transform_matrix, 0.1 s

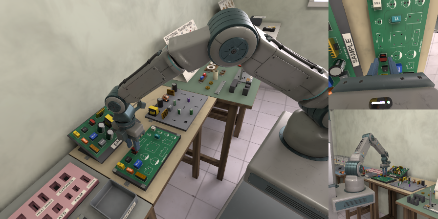R 537 388 858, 0 0 -100, -98 -22 0, 27. Base. Camera 99 608 1398, 57 -53 -63, -73 -68 -9
matrix: 0.216 -0.976 0.001 0.537 -0.976 -0.216 -0.002 0.388 0.003 -0.001 -1.000 0.858; gripper: 0.027
base: 0.000 0.000 0.000

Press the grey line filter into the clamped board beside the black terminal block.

matrix: 0.215 -0.977 0.001 0.541 -0.977 -0.215 -0.002 0.372 0.002 0.000 -1.000 0.881
